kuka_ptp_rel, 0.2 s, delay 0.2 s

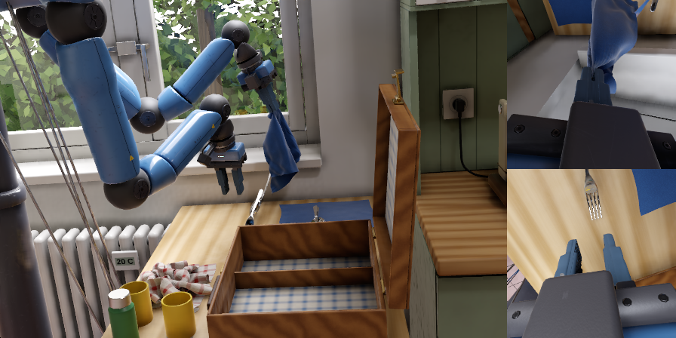R joints -25 3 112 3 -104 -18, 440 -34 137, 16 13 -98, 69 -72 2, 30. L joints -15 32 100 0 -110 -127, 632 71 306, 37 -9 -93, -57 77 -30, 2. Torso joints 770. Base. Camera -185 -1514 659, 41 87 -28, 89 -45 -10

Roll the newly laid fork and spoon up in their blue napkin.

R: PTP_REL {A1 0.08, A2 1.89, A3 -5.66, A4 1.42, A5 5.44, A6 -0.63}
L: PTP_REL {A1 0.02, A2 0.03, A3 -0.11, A4 0.01, A5 0.05, A6 -0.01}
L: GRIP(0.0)
